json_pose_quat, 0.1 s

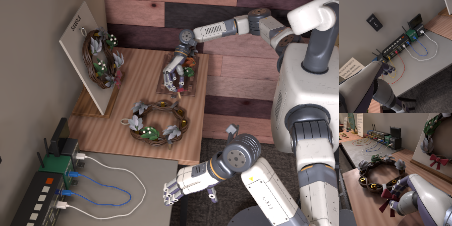R 489 -324 66, -32 49 -81, 85 52 -2, 12, tips 15 34 124, 24 61 125, 7 61 125, -9 40 60, -21 40 54. L 382 402 284, 0 0 -100, -100 0 0, 96, tips 15 12 123, 21 -106 124, 4 -106 125, -13 -107 122, -28 -104 102. Base. Camera 371 1054 1141, 8 -75 -66, -99 -12 1
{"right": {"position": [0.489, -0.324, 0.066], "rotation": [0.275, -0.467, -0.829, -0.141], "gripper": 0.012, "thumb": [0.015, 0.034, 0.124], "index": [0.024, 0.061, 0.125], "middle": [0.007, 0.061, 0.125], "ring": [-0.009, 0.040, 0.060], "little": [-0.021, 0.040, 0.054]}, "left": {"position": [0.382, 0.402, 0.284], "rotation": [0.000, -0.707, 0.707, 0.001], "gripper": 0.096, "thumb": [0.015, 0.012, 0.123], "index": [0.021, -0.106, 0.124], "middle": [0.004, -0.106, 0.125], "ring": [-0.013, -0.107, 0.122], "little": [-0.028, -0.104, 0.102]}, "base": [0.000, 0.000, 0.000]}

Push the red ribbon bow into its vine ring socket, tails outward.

{"right": {"position": [0.475, -0.277, 0.097], "rotation": [0.195, -0.552, -0.807, -0.077], "gripper": 0.000, "thumb": [0.016, 0.045, 0.121], "index": [0.023, 0.055, 0.123], "middle": [0.006, 0.055, 0.123], "ring": [-0.009, 0.041, 0.057], "little": [-0.021, 0.040, 0.052]}, "left": {"position": [0.381, 0.402, 0.283], "rotation": [0.000, -0.707, 0.707, 0.000]}}
